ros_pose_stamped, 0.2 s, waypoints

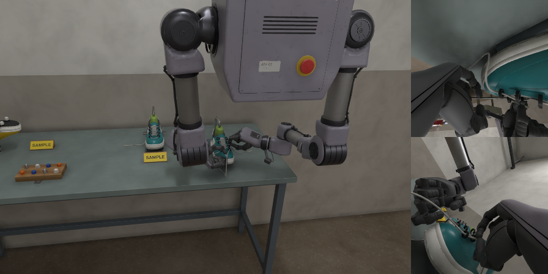R 407 -26 893, 55 61 -56, 7 64 76, 0, tips 15 39 108, 21 51 110, 5 45 63, -12 43 56, -28 40 51. L 334 4 882, 0 -98 18, 36 16 92, 5, tips 15 -32 108, 22 -60 109, 5 -44 71, -11 -41 64, -27 -37 59. Base. Camera -737 297 1496, 89 -16 -43, -17 -99 3
right_pose: {position: {x: 0.4072, y: -0.0256, z: 0.8932}, orientation: {x: 0.153, y: 0.871, z: 0.394, w: 0.249}}
right_gripper: {position: 0.0000}
right_thumb: {thumb_x: 0.0150, thumb_y: 0.0392, thumb_z: 0.1079}
right_index: {index_x: 0.0212, index_y: 0.0509, index_z: 0.1098}
right_middle: {middle_x: 0.0050, middle_y: 0.0453, middle_z: 0.0633}
right_ring: {ring_x: -0.0118, ring_y: 0.0431, ring_z: 0.0559}
right_little: {little_x: -0.0277, little_y: 0.0402, little_z: 0.0510}
left_pose: {position: {x: 0.3345, y: 0.0037, z: 0.8820}, orientation: {x: 0.631, y: 0.116, z: -0.141, w: 0.754}}
left_gripper: {position: 0.0048}
left_thumb: {thumb_x: 0.0153, thumb_y: -0.0323, thumb_z: 0.1084}
left_index: {index_x: 0.0221, index_y: -0.0604, index_z: 0.1094}
left_middle: {middle_x: 0.0050, middle_y: -0.0439, middle_z: 0.0713}
left_ring: {ring_x: -0.0114, ring_y: -0.0410, ring_z: 0.0641}
left_little: {little_x: -0.0270, little_y: -0.0373, little_z: 0.0588}
base: {forward: 0.0000, left: 0.0000, turn_left: 0.000}

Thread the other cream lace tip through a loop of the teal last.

right_pose: {position: {x: 0.4071, y: -0.0256, z: 0.8932}, orientation: {x: 0.153, y: 0.871, z: 0.394, w: 0.249}}
right_thumb: {thumb_x: 0.0162, thumb_y: 0.0443, thumb_z: 0.1057}
right_index: {index_x: 0.0212, index_y: 0.0454, index_z: 0.1064}
right_middle: {middle_x: 0.0050, middle_y: 0.0453, middle_z: 0.0634}
right_ring: {ring_x: -0.0117, ring_y: 0.0431, ring_z: 0.0558}
right_little: {little_x: -0.0275, little_y: 0.0402, little_z: 0.0510}
left_pose: {position: {x: 0.3344, y: 0.0037, z: 0.8820}, orientation: {x: 0.631, y: 0.116, z: -0.141, w: 0.754}}
left_gripper: {position: 0.0062}
left_thumb: {thumb_x: 0.0153, thumb_y: -0.0311, thumb_z: 0.1085}
left_index: {index_x: 0.0222, index_y: -0.0615, index_z: 0.1096}
left_middle: {middle_x: 0.0050, middle_y: -0.0437, middle_z: 0.0742}
left_ring: {ring_x: -0.0115, ring_y: -0.0403, ring_z: 0.0659}
left_little: {little_x: -0.0270, little_y: -0.0373, little_z: 0.0591}
